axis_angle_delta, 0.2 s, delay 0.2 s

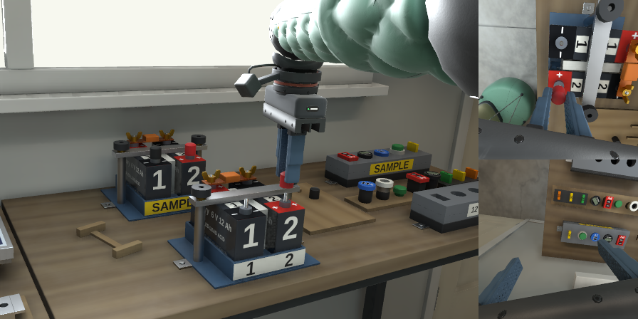R 661 -301 344, 0 0 -100, 0 100 0, 110. L 669 383 154, 0 0 -100, 86 -51 0, 20. Base. Camera 250 1044 400, 59 -76 -29, -78 -63 6

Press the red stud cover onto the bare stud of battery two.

right position: 0.0 0.0 0.0
left position: 0.0 -0.1 0.0; gripper: 0.0
base: 0.0 0.0 0.0
